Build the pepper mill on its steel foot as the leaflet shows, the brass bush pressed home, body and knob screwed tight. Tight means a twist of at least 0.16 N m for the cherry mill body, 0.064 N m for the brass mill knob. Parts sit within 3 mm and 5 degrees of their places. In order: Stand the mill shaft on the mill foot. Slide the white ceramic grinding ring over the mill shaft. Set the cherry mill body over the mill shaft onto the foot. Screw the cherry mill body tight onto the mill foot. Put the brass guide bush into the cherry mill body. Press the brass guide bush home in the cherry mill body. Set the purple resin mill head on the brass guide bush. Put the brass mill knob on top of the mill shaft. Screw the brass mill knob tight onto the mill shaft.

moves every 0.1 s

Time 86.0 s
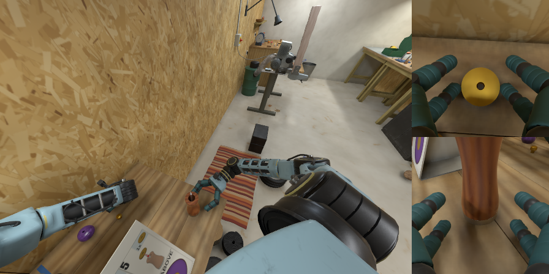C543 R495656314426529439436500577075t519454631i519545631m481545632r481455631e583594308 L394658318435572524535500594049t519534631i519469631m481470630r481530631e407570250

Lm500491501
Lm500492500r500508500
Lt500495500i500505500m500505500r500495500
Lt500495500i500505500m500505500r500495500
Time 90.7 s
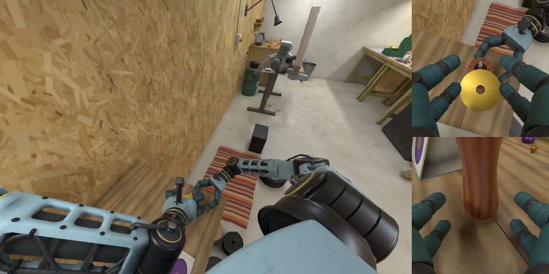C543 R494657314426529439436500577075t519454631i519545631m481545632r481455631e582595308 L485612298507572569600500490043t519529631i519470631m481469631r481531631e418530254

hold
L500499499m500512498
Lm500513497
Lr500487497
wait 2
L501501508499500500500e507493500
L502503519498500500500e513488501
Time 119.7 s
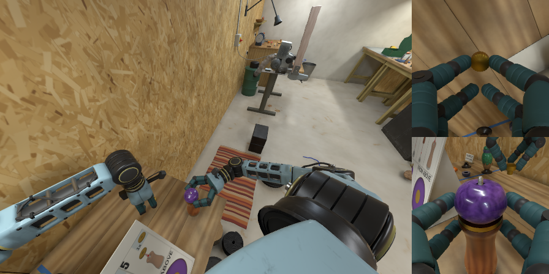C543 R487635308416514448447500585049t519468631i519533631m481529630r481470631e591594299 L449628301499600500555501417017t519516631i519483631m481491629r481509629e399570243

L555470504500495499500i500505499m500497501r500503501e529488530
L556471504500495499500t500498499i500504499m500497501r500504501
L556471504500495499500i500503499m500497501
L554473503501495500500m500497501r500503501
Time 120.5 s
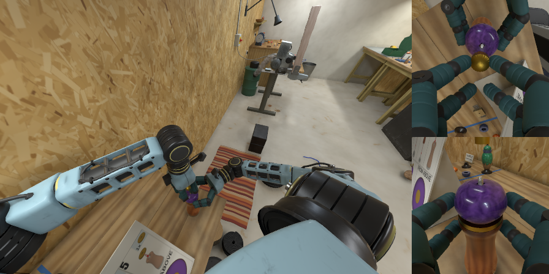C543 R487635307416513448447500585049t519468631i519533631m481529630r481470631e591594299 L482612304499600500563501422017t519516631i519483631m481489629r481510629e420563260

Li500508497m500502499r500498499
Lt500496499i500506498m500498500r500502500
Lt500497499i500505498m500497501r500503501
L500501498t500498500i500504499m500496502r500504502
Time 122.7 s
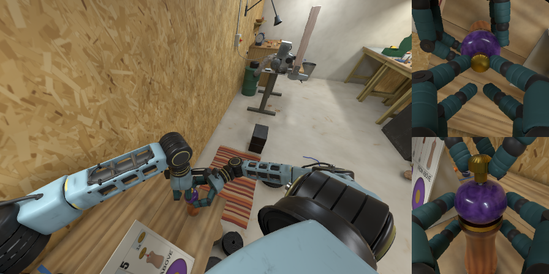C543 R487635308416514448447500585049t519468631i519533631m481529630r481470631e591594299 L481620307501600500491500400016t519516631i519483631m481489630r481511629e420565260

L504500510501575500500t500496499i499506498m500500499e511495506
L506500509501575500500t500497499i499505498m500498500r500502500e512496506
L508501507501575501500i499504499m500497501r500503501e513496506
L510501504501575501500t500498499i499504499e512496505
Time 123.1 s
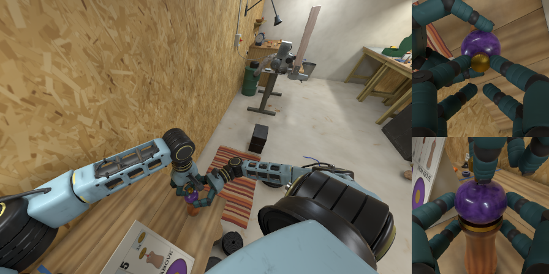C543 R487635308416514448447500585049t519468631i519533631m481529630r481470631e591594299 L483620311501600500417501444017t519516631i519483631m481489629r481511629e424563262

Rt500508499i500488498m500492499r500510498 L511500502501575500500t500497499i499505498m500499500r500501500e512497505
L512500499501576500500t500496499i499507498m500502499r500498499e510496504
L512500497501576500500t500495499i499509498m500504499r500496499e510496504
L511500494501575500500t500493498i499510496m500505498r500495498
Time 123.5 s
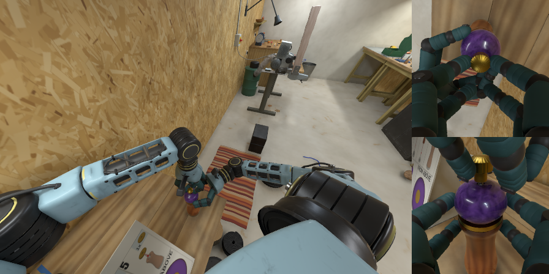C543 R487635308416514448447500585049t519468631i519533631m481529631r481470631e591594299 L487620311501600500405501530017t519516631i519484631m481489629r481511629e427562263

L510500492501575500500i499511496m500505498r500495498
L508500490501575500500t500494498i499509497m500501499r500499499
L506500488501575500500t500496499i499507498m500498501r500502501
L503500487501575500500i499505498m500496501r500504501e499496501
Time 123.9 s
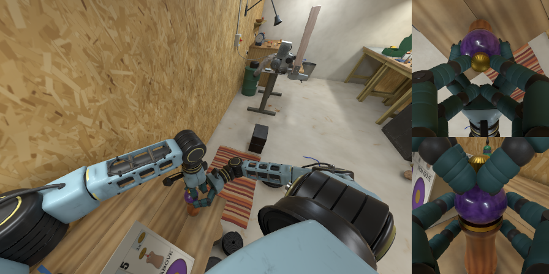C543 R487635308416513448447500585049t519468631i519533631m481530631r481470631e591594299 L490620309501600500463500593016t519516631i519484631m481492628r481508628e428562263

Rm500493499 L500500487500575500500t500497500i499505499m500496502r500504502e495494499
L498500487500575500500t500497499i499504498
L497500489500563500500t500499499i499502499m500499500r500501500
L497500492500542500500t500500499i500501500m500502499r500498499
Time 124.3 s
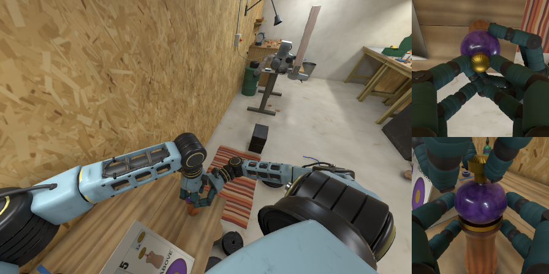C543 R487634308416514448447500585049t519468631i519533631m481530631r481470631e591594299 L490619305500600500546500589017t519516631i519483631m481488630r481512630e426559263

L499500497500508500500t500502500i500498500m500500499r500500499
L502500503500471500500t500504500i500496500m500497500r500503500
L503500508500444500500t500505500i500495500m500496500r500504500
L502499510500431500500t500503500i500497500m500495500r500506500e509500503
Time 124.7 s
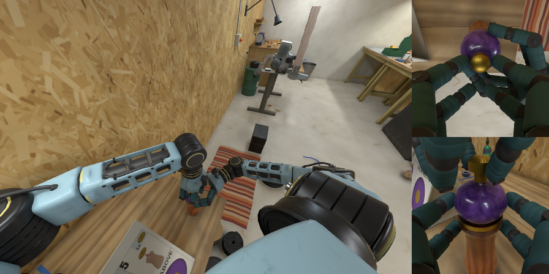C543 R487634308416514448447500585049t519468631i519533631m481530631r481470631e591594299 L490619305500600500532500595024t519520631i519480631m481487629r481513629e426560263

L500499510500426500500m500494501r500506501
L497499510500425500500m500494502r500506502
L495499509500425500500m500495502r500505502
L492499508500425500500e499502499
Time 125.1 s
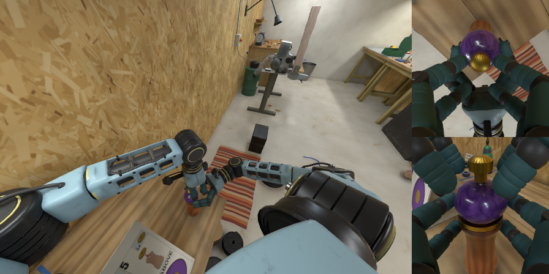C543 R487635307416514448447500585049t519468631i519533631m481530631r481470631e591594299 L490620309500600500447501585027t519522631i519478631m481481630r481519631e428561263

L491500506500425500500m500498501e498501499
L489500504500425500500e495501498
L488500501500425500500m500499500r500501500e494503498
L488500499500425500500e492503497
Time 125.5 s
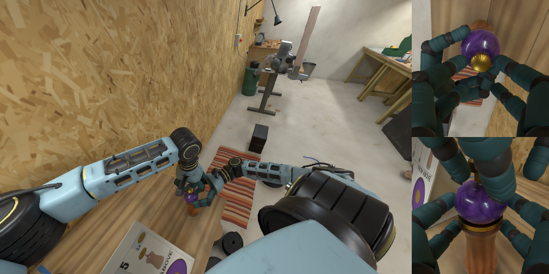C543 R487635307416514448447500585049t519468631i519533631m481530631r481470631e591594299 L486620311501600500401501512027t519521631i519478631m481479631r481521631e427562263

L488499496500425500500e490503496
L489499494500425500500e489504495
L490499491500425500500e489504495
L492500489500425500500e490506495
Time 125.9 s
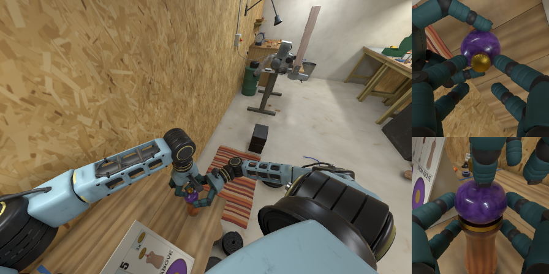C543 R487635307416514448447500585049t519468631i519533631m481530631r481470631e591594299 L483619310500600500428501431027t519521631i519478631m481479631r481521631e423563261

L494500488500425500500e492505496
L497500487500425499500e494506497
L499499487500425499500e495507497
L502500487500425499500e497506498
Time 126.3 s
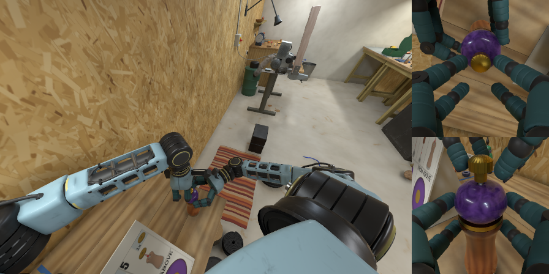C543 R487635307416514448447500585049t519468631i519533631m481530631r481470631e591594299 L481620307500600501508501400027t519521631i519478631m481479631r481521631e420565260

L505500488499425500500
L507500489499425500500
L509499491499425500500
L510499493500425500500
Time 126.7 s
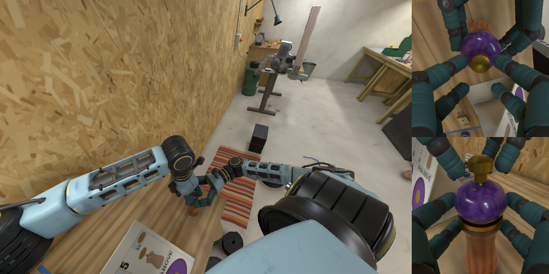C543 R487635308416514448447500585049t519468631i519533631m481530631r481470631e591594299 L483620303500600500583500444027t519521631i519478631m481479631r481521631e420568259

L509499495500437500500t499495500i500505500m500505500r500495500e507506502
L506499496500458500500
L503500497500479500500t500495500i500505500r500495500
L501500498500492500500t500497499i500505499m500505499r500495499
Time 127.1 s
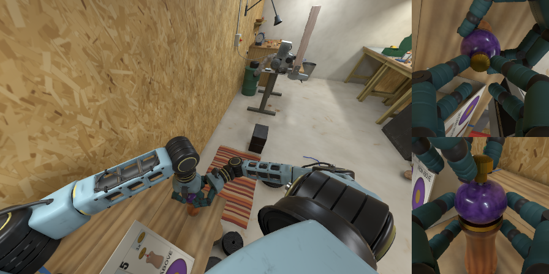C543 R487634308416514448447500585049t519468631i519533631m481530631r481470631e591594299 L486619302500600500600500498019t518517631i519482631m481483631r481517631e422569260

Lt500490496i500516494m500515494r500485494
Lt500485493i500525488m500523489r500477489
Lt500486494i500522490m500518491r500482491
Lt500487496i500520492m500510496r500490496
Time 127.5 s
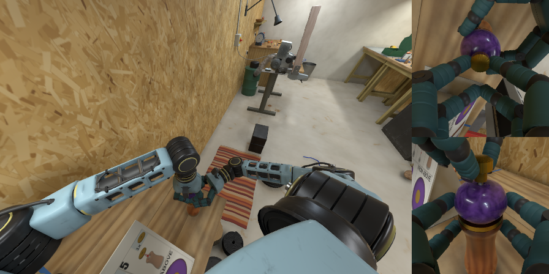C543 R487634308416514448447500585049t519468631i519533631m481530631r481470631e591594299 L486620302500600500600500500015t518515630i519484631m481494627r481506627e422569260

L499499499500504500500t500490497i500517493m500506498r500494498
L496499499501524500500t500491497i500516494m500505498r500495498
L492500500501548500500t500492497i500514495m500503499r500497499
L489500502501565500500t500494498i500511496m500501500r500499500
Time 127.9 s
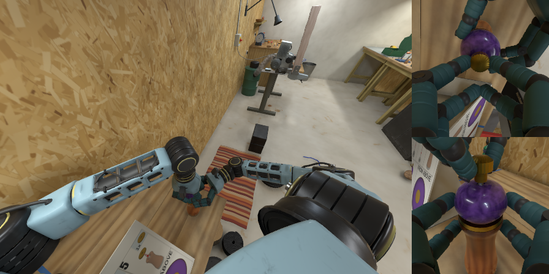C543 R487634308416514448447500585049t519468631i519533631m481530631r481470631e591594299 L485619302500600500597500477016t518515630i519484631m481494627r481506628e421569259

L489500505500573500500t500495499i500509497m500499501r500501501e494490499
L491500507500575500500t500496499i500508498m500497501r500502501e498490501
L493500509500575500500t500497499i500507498m500497501r500503501e499490501
L496500510500575500500t500497499i500505498m500496501r500504501e502492502
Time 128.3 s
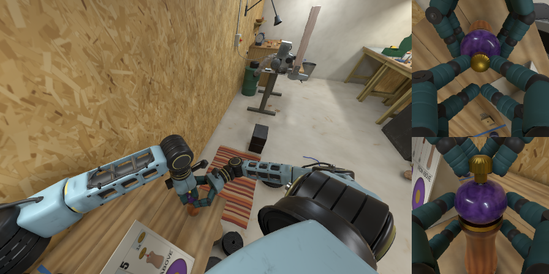C543 R487635308416514448447500585049t519468631i519533631m481530631r481470631e591594299 L482620305500600500545500411017t518516631i519483631m481491629r481508629e420566259

L498500511501575500500t500498499m500496501r500505501e504492503
L501500510501575500500i500505499r500503501
L503500510501575500500t500495499i500507498m500501500r500499500
L506500509501575500500t500492498i500511496m500506498r500494498
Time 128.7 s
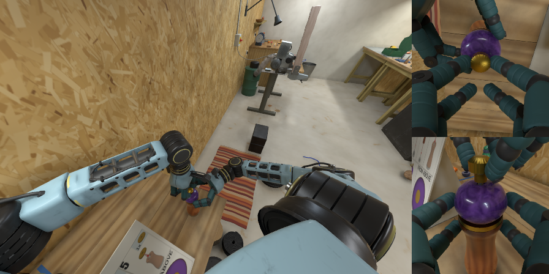C543 R487635308416514448447500585049t519468631i519533631m481530631r481470631e591594299 L482620309501600500459501409017t518517631i519483631m481488629r481512630e421564260

L508500507501575500500t500490497i500515494m500510496r500490496
L510500505501576500500t500491497i500514495m500507497r500493497
Rt500507499m500492498r500509499 L511500503501575500500t500493498i500511496m500501499r500499499e513494506
L511500501501575501500t500495499i500508498m500498501r500502501
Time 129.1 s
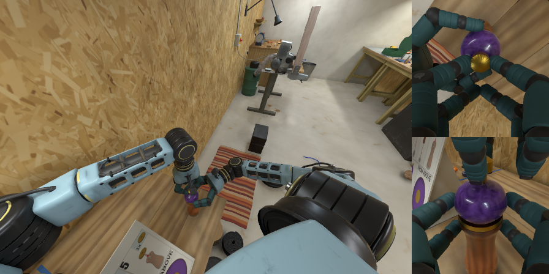C543 R487635307416514448447500585049t519468631i519533631m481530631r481470631e591594299 L485620311501600500403501475016t518516631i519484631m481493628r481507628e425563262

L512500498501575500500t500496499i500506498m500496501r500504501
L511500495501575500500t500497499i500505498
L510500493501575500500m500496501r500504501
L508500491501575500500t500498499i500504498m500497501r500503501e504496502
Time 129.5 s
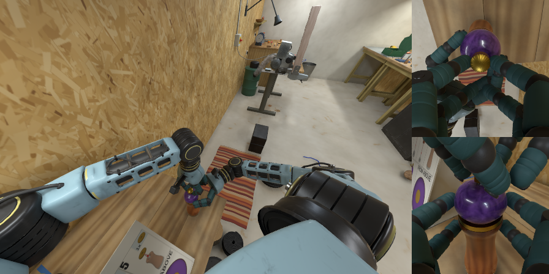C543 R487635307416514448447500585049t519468631i519533631m481529631r481470631e591594299 L488620311501600500419501559017t519516631i519483631m481490629r481510629e428562263

L507500489500575500500t500496499i500507498m500501500r500499500e502495501
L504500487500575500500t500493497i500512496m500505498r500495498e499497500
L502500487501575500500t500491497i500515495m500509497r500491497e496498499
L499500487501575500500m500507497r500493497e495498499
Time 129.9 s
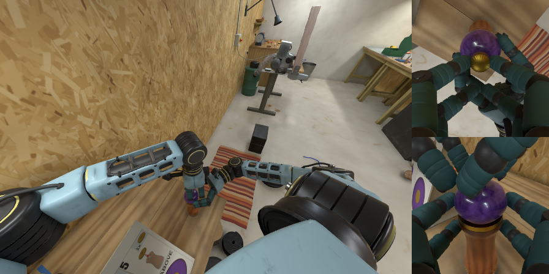C543 R487635307416514448447500585049t519468631i519533631m481529631r481470631e591594299 L490620307500600500495500600016t519516630i519484631m481492628r481508628e427561263

L497499487500571500500t500494498i500510497m500503499r500497499e492497497
L497499490500553500500t500498499i500503499m500499500r500501500
L498499495500527500500t500501500i500499500m500497501r500503501
L500499501500489500500t500503500i500497500m500495501r500505501
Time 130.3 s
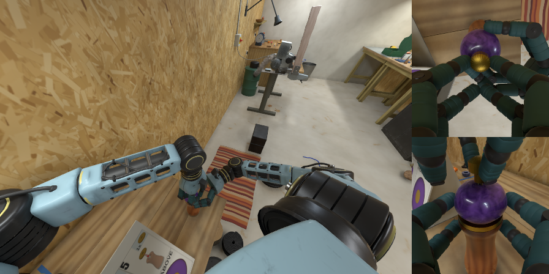C543 R487635307416514448447500585049t519468631i519533631m481529631r481470631e591594299 L490620304500600500558500582018t519517631i519483631m481492628r481508628e425560262

L502499505500457500500t500504500i500496500m500494501r500506501
L502499509500436500500
L501500510500428500500i500498500m500494501r500506501e507501502
L499500510500425500500m500493501r500507501e506500502
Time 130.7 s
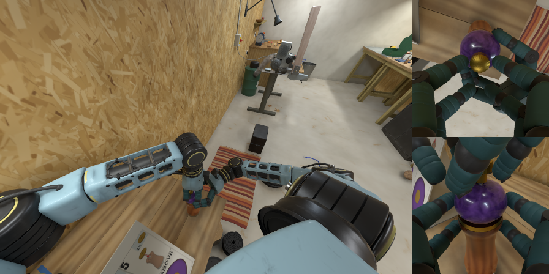C543 R487635307416514448447500585049t519468631i519533631m481529631r481470631e591594298 L490620307500600500500500600025t519520631i519479631m481487629r481513629e427561263

L496500510500425500500m500493502r500507502e505500502
L494499508500425500500t500501501
L492499507500425500500m500496501r500504501
L490499505500425500500t500501500
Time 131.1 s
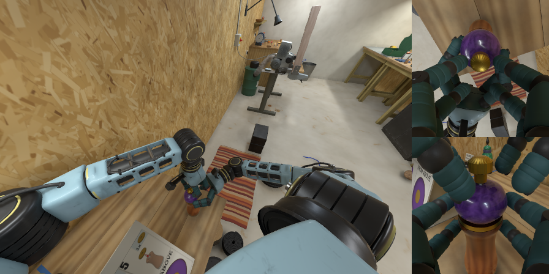C543 R487635307416514448447500585049t519468631i519533631m481529631r481470631e591594299 L489620310501600500422501563026t519521631i519479631m481480631r481520631e428561263

L488500503500425500500e493502497
L488500500500425500500e492501497
L488500497500425500500e490501496
L489499495500425500500
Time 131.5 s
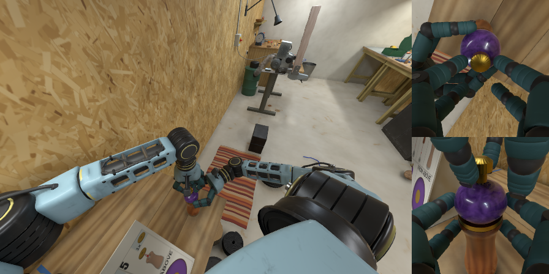C543 R487635307416514448447500585049t519468631i519533631m481529631r481470631e591594299 L485620311501600500402501479027t519522631i519479631m481479631r481521631e425562262

L489499492500425500500
L491499490500425500500
L493500489500425500500e490504495
L496500488500425499500e492504496
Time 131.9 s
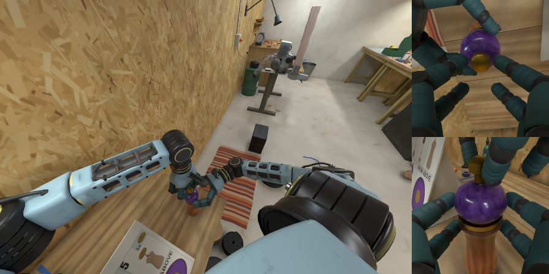C543 R487635307416514448447500585049t519468631i519533631m481529631r481470631e591594299 L482620309500600500454501411027t519522631i519479631m481479631r481521631e422564260

L498500487500425499500e492503496
L501499487500425500500
L503499487499425500500
L505499488499425500500
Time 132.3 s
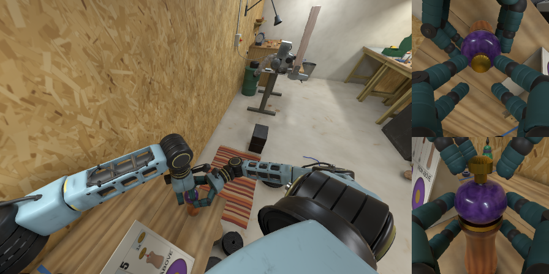C543 R487635308416514448447500585049t519468631i519533631m481529631r481470631e591594299 L482620305500600501540501408027t519522631i519479631m481478631r481521631e420565259

L507500489499425499500
L509500492500425500500
L510500494500428500500t500496500i500505500m500504500r500496500e508507502
L509499496500447500500e508503503
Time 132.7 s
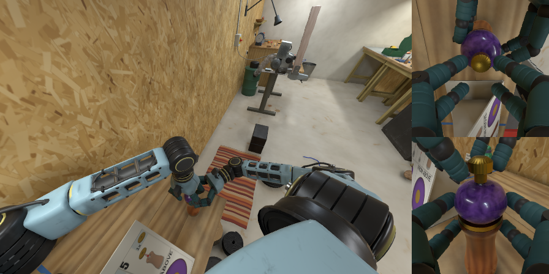C543 R487635308416514448447500585049t519468631i519533631m481529631r481470631e591594299 L484620302500600500596500473026t519521631i519479631m481479631r481521631e421569259

L505499497500469500500t500496500i500505500m500504500r500496500
L502500498500486500500t500500501i500501500m500501500r500499500
Lt500494498i500510496m500509497r500490497
Lt500486494i500522490m500521491r500479491
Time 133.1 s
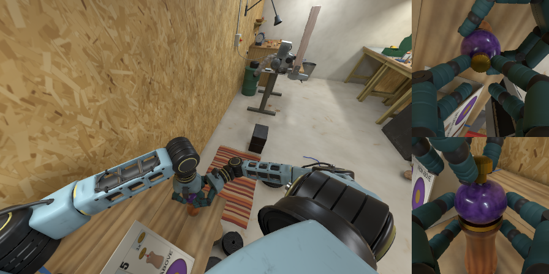C543 R487635307416514448447500585049t519468631i519533631m481529631r481470631e591594299 L486620302500600500600500501019t519518631i519483631m481483630r481517631e422569260

Lt500480490i500530483m500529484r500471484
Lt500483492i500527486m500521489r500480489
Lt500484494i500527487m500514493r500486493
L498499499500514500500t500486495i500525489m500512495r500488495
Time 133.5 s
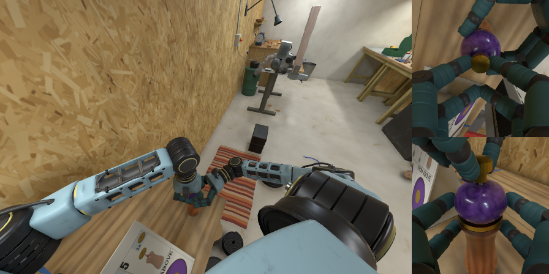C543 R487635307416514448447500585049t519468631i519533631m481529631r481470631e591594299 L486620302500600500600500501015t519515630i519485630m481494626r481505626e422569260

L494499499500537500500i500524489m500511495r500489495
L491500501501558500500t500487495i500522490m500510495r500490495
L489500503501570500500t500488496i500520491m500508496r500492496
L490500506501574500500t500490497i500517493m500505498r500495498e494490499
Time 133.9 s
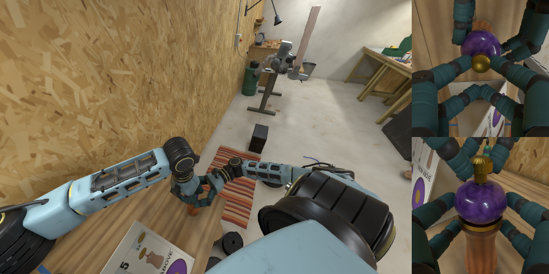C543 R487635307416514448447500585049t519468631i519533631m481529631r481470631e591594299 L483620303500600500585500448015t519516630i519485631m481494627r481506627e420568259

L492499508500575500500t500491497i500516494m500504498r500496498e498489501
L494500509500575500500t500492498i500514495m500503499r500497499e501491502
L497499510500575500500i500513495m500502499r500498499e504493503
L499500510500575500500t500493498i500512496m500501500r500499500e507495504
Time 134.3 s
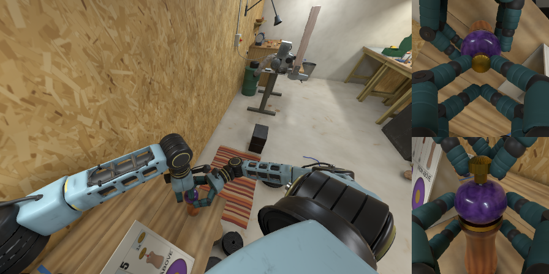C543 R487635308416514448447500585049t519468631i519533631m481529631r481470631e591594299 L481620306500600500514500401016t519516631i519485631m481493627r481506628e420565260

L502500510501576500500t500494498i500511496m500499500r500501500e507493504
L504500509501576500500t500495499i500509497m500498501r500502501
L506500508501575500500t500496499i500508498m500497501r500503501
L508500506501575500500
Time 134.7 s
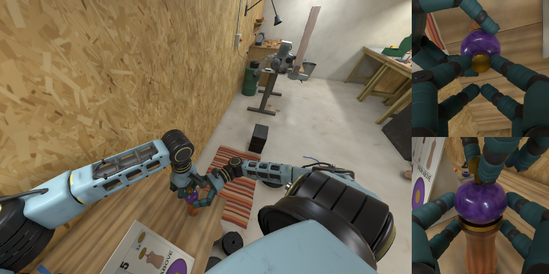C543 R487635308416514448447500585049t519468631i519533631m481529631r481470631e591594299 L482620310501600500431501427016t519517631i519484631m481492628r481508628e423563261

L510500505501575500500i500507498m500497501
L511500502501575500500t500497499r500502501
L512500499501575500500e510494504
L511500497501575500500
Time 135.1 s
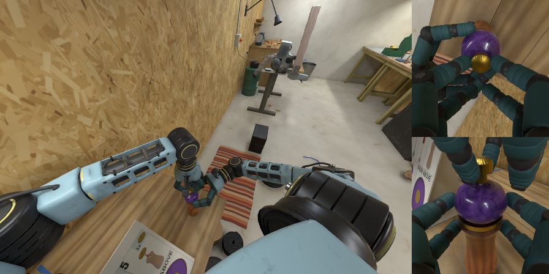C543 R487635308416514448447500585049t519468631i519533631m481529631r481470631e591594299 L486620311501600500400501507017t519517631i519484631m481489629r481510629e426562263

L511500494501575500500t500496499i500508497
L509500492501575500500m500501499r500499499
L508500490501575500500i500509497
L505500488501575500500t500495498e499497500
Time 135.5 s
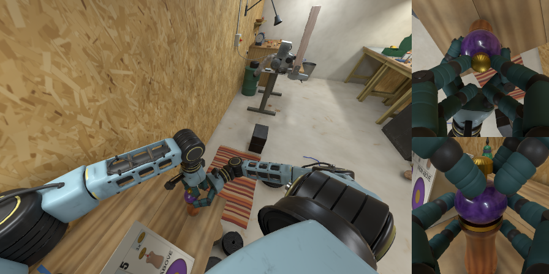C543 R487635308416514448447500585049t519468631i519533631m481529631r481470631e591594299 L489620309501600500443501582017t519517631i519484631m481490628r481510629e428561263

L503500487501576500500i500510496m500502499r500498499e498496500
L500500487500575500500t500494498i500511496e496496499
L498500487500575500500t500493498i500513495m500504499r500496499e494498498
L497500489500563500500t500497499i500506498m500501500r500499500e494498498
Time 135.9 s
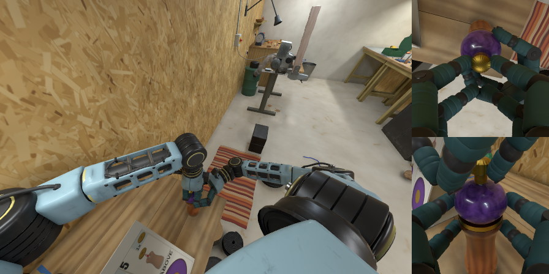C543 R487635308416514448447500585049t519468631i519533631m481529631r481470631e591594299 L490620305500600500538500592016t519517631i519484631m481492628r481507628e426560262

L497499493500542500500t499500500i500499500m500499500r500501500
L500499498500508500500t500502500i500497500m500496501r500504501
L502499503500471500500t500504500i500496500m500494501r500506501
L503499507500444500500i500497500
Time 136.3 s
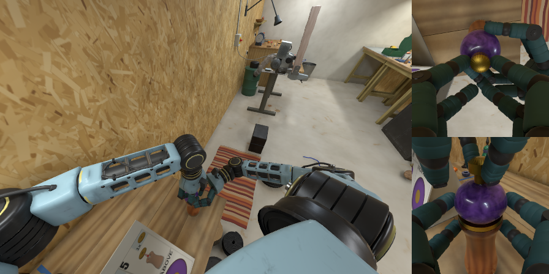C543 R487635308416514448447500585049t519468631i519533631m481529630r481470631e591594299 L490620305500600499549500587021t519518631i519481631m481489628r481510628e426560263

L502499509500431500500t500502500r500504500e507502502
L500500510500427500500t500501500i500498500m500495501r500506501e507502502
L497500510500425500500m500494502r500507502e506502502
L495500509500425500500m500494502e503501501
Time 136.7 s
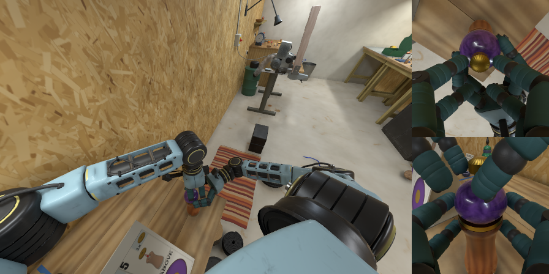C543 R487635307416514448447500585049t519468631i519533631m481529630r481470631e591594299 L490620308501600499467501595026t519521631i519479631m481484629r481516629e428561263

L493499508500425500500m500495502r500505502
L491499506500425500500r500503501
L489499504500425500500
L488500501500425500500e494502498
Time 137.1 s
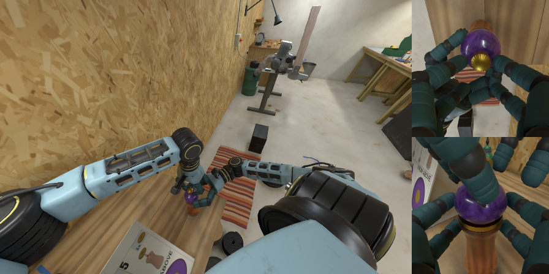C543 R487635307416514448447500585049t519468631i519533631m481529630r481470631e591594299 L487620311501600500406501534026t519521631i519479631m481480631r481521631e427562263

L488500499500425500500t500501500m500499500e492501497
L488500496500425500500e490501496
L489499493500425500500
L490499491500425500500
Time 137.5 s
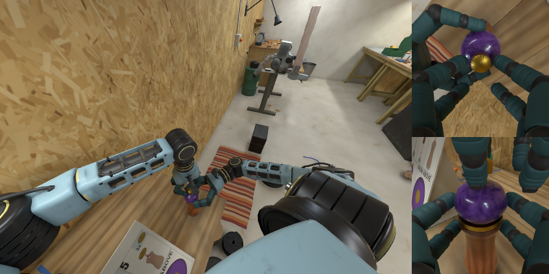C543 R487635307416514448447500585049t519468631i519533631m481529630r481470631e591594299 L483620310500600500421501439027t519522631i519479631m481479631r481521631e423563261

L492499490500425500500
L494500488500425499500e491505496
L497500487499425499500e492504496
L499500487499425500500
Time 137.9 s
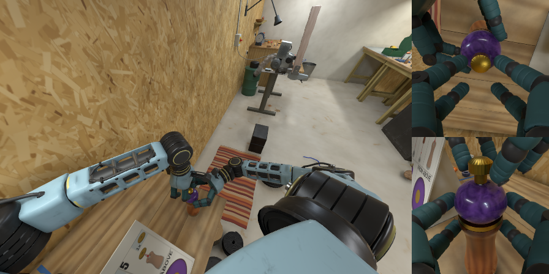C543 R487635307416514448447500585049t519468631i519533631m481529630r481470631e591594299 L481620307501600501486501401027t519522631i519479631m481479631r481521631e420564260

L502499487499425500500
L505499488500425500500
L507500489500425500500e501507499
L509500490500425500500e505507501
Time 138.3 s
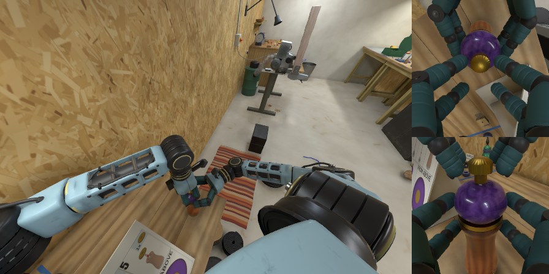C543 R487635307416514448447500585049t519468631i519533631m481529630r481470631e591594299 L483620304500600500568500427027t519522631i519479631m481479631r481521631e420567259

L510500493500425500500e507506502
L509499494500437500500t500496500i500505500m500505500r500495500
L506499496500458500500
L503499498500478500500t500496500i500505500m500505500r500495500
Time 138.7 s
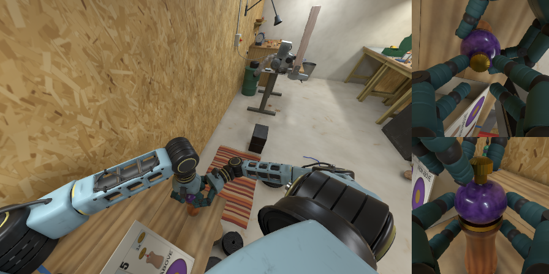C543 R487635307416514448447500585049t519468631i519533631m481529630r481470631e591594299 L485620302500600500600500493022t519519631i519481631m481481631r481518631e422569260

Lt499500500i500501499m500501499r500499499
Lt500495499i500509497m500509497r500491497
Lt500489496i500519492m500518492r500482492
Lt500483492i500527486m500526487r500474487
